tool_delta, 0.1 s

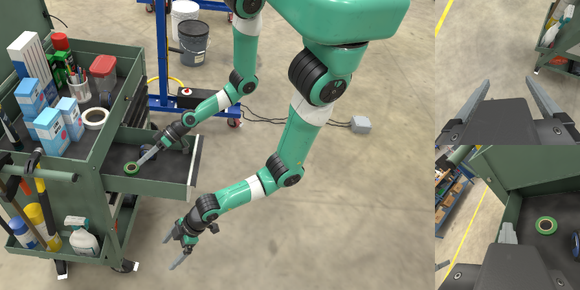R -202 927 770, -71 55 -44, -12 53 84, 0. L -66 983 451, -45 88 -16, -34 0 94, 80. Base. Camera 1853, 6 72 69, 100 -9 0

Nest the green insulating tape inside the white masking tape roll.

R503537515486488484500 L500500500 B500500500
